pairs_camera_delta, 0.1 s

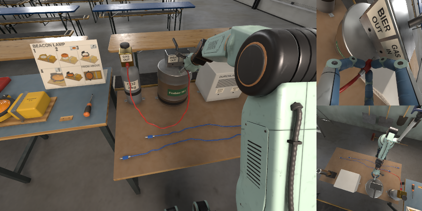R 163 -218 779, -11 -1 99, 79 -61 8, 17, tips 0 -19 132, 12 6 133, -15 8 132. Base. Head -10 48. Camera 755, 0 -67 -74

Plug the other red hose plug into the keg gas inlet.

position x=+0 y=+0 z=+0 rotation rx=-0.1 ry=+0.0 rz=+0.0 grip=-16 thumb thumb_x=+0 thumb_y=+7 thumb_z=-5 index index_x=-2 index_y=-1 index_z=-1 middle middle_x=+6 middle_y=-6 middle_z=-5 | base forward=+0 left=+0 turn_left=+0.0
